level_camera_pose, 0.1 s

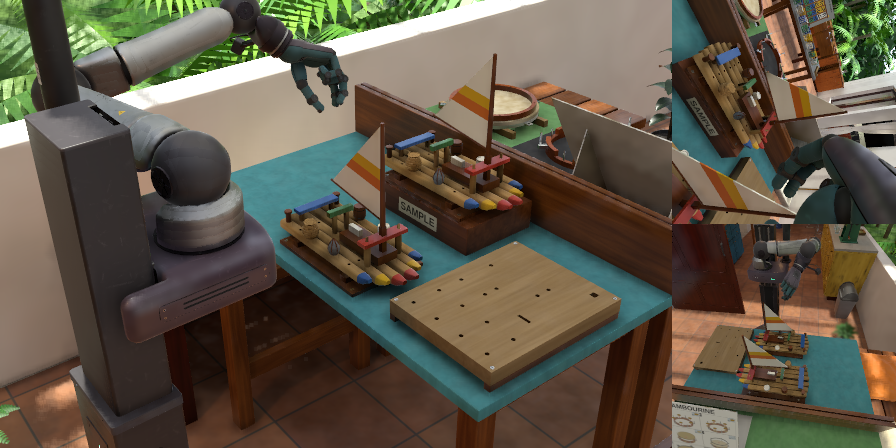R -32 615 1517, 36 84 -40, 77 -3 63, 28, tips 15 25 124, 24 68 125, 7 68 125, -10 41 66, -22 40 59. Base. Camera 986, -1 50 86, 100 3 0
R492654629536584460577497563028t500500500i500500500m500500500r500500500l500500500 B500500500

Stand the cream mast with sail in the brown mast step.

done
